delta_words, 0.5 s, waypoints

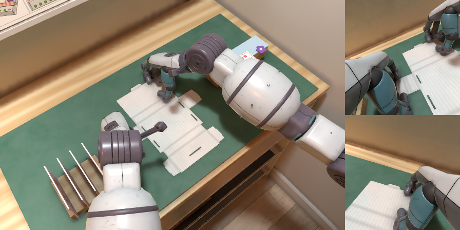R -74 768 587, -29 94 -19, -59 -2 81, 24, tips 24 27 134, 25 89 135, 8 54 93. L -140 770 406, 15 98 13, 61 1 -79, 26, tips 25 -27 133, 25 -91 135, 9 -55 79. Base. Camera 1579, -2 84 54, 100 2 0

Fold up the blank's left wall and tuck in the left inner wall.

R right 1 down 11 tipaway 0 open 3t497497503i500499500m500500499 L right 1 up 13 away 1 tipaway 1 tipleft 1 close 15t499494498i500507498m500500500
